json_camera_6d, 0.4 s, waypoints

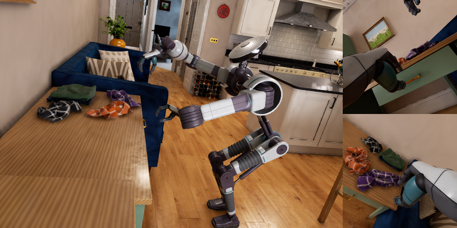R -184 -318 1853, -24 91 33, -96 -17 -24, 45, tips 21 25 153, 30 91 155, 6 91 154. L -83 21 1752, -87 48 5, 46 79 41, 36, tips 21 -30 153, 30 -86 154, 6 -87 154. Base. Camera 1436, 15 -92 -35
{"right": {"position": [-0.184, -0.318, 1.853], "rotation": [0.161, 0.368, -0.916, -0.957, -0.167, -0.236], "gripper": 0.045, "thumb": [0.021, 0.025, 0.153], "index": [0.030, 0.091, 0.155], "middle": [0.006, 0.091, 0.154]}, "left": {"position": [-0.083, 0.021, 1.752], "rotation": [-0.160, -0.384, 0.909, 0.459, 0.787, 0.413], "gripper": 0.036, "thumb": [0.021, -0.030, 0.153], "index": [0.030, -0.086, 0.154], "middle": [0.006, -0.087, 0.154]}, "base": [0.000, 0.000, 0.000]}

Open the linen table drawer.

{"right": {"position": [-0.184, -0.317, 1.852], "rotation": [0.161, 0.368, -0.915, -0.957, -0.167, -0.236], "gripper": 0.045, "thumb": [0.021, 0.026, 0.153], "index": [0.029, 0.092, 0.155], "middle": [0.006, 0.091, 0.154]}, "left": {"position": [-0.105, 0.074, 1.770], "rotation": [-0.163, -0.376, 0.912, 0.196, 0.893, 0.404], "gripper": 0.037, "thumb": [0.022, -0.029, 0.153], "index": [0.030, -0.086, 0.154], "middle": [0.006, -0.087, 0.154]}, "base": [0.000, 0.000, 0.000]}
